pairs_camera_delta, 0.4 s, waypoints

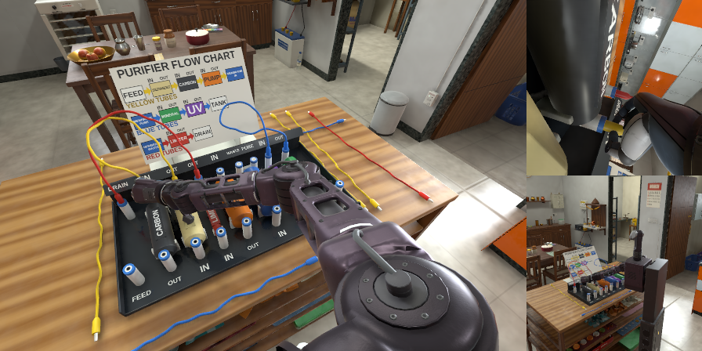R -329 35 694, -37 -25 89, -93 18 -33, 2, tips 12 28 90, 15 48 92, 5 37 53, -8 36 47, -18 35 43. Base. Head -41 46. Camera 616, 0 -70 -72

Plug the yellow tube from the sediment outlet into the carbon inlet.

position x=-1 y=-2 z=-2 rotation rx=-0.2 ry=+0.4 rz=-0.3 grip=-2 thumb thumb_x=+5 thumb_y=+16 thumb_z=-9 index index_x=+4 index_y=-17 index_z=-11 middle middle_x=+0 middle_y=+0 middle_z=+0 ring ring_x=+0 ring_y=-1 ring_z=+0 little little_x=+0 little_y=+0 little_z=+0 | base forward=+0 left=+0 turn_left=+0.0
